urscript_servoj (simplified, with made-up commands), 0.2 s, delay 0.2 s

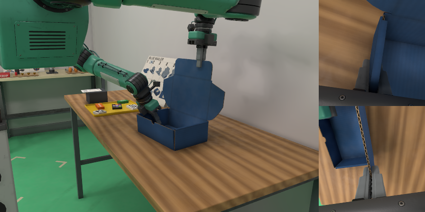R joints 85 20 -86 83 89 -95 -29, 622 -47 289, -8 -1 -100, 100 4 -8, 3. L joints 48 34 -88 107 20 -76 84, 528 118 27, 48 2 -87, 3 -100 -1, 9. Torso joints 757. Base. Camera -101 -846 392, 54 81 -25, 83 -55 0
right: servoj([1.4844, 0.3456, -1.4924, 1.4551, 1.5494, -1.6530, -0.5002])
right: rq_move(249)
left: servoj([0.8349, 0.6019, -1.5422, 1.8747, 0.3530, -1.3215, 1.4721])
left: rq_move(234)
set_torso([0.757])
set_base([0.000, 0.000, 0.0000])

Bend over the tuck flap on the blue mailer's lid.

right: servoj([1.4852, 0.3717, -1.4967, 1.5229, 1.4989, -1.6168, -0.4597])
right: rq_move(255)
left: servoj([0.8250, 0.5918, -1.5495, 1.8578, 0.3250, -1.3190, 1.4868])
left: rq_move(254)
set_base([0.000, 0.000, -0.0001])
